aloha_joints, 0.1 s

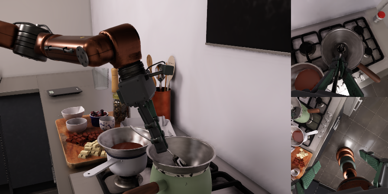R joints 99 35 -71 80 -77 97 -114, 510 24 1312, 0 0 -100, 0 -100 0, 138. L joints 65 33 -51 55 54 -76 40, 822 291 1086, 34 6 -94, 16 -99 0, 6. Torso joints 591. Camera 1047 -319 1388, -38 89 -27, 92 39 -2
[1.143, 0.583, -0.882, 0.968, 0.946, -1.323, 0.695, 0.04, 1.734, 0.611, -1.244, 1.390, -1.352, 1.693, -1.987, 1.00, 0.591]

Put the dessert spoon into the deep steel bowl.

[1.139, 0.577, -0.885, 0.957, 0.942, -1.309, 0.690, 0.00, 1.734, 0.611, -1.244, 1.389, -1.352, 1.693, -1.986, 1.00, 0.591]
